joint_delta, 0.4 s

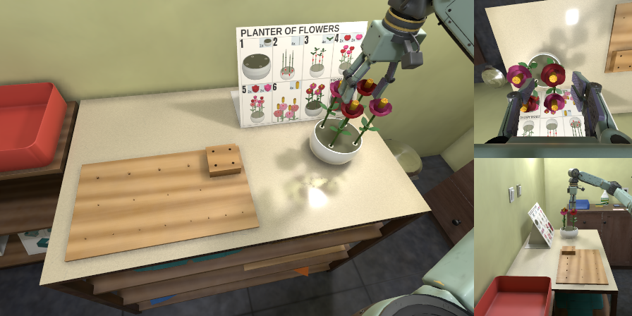R joints 53 108 -69 89 -71 110 -150, 726 -46 268, 0 0 -100, -23 97 0, 67. Torso joints 616. Base. Camera 229 197 629, 59 3 -81, 13 -99 6

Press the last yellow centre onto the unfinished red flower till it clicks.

R505550530457541539567553
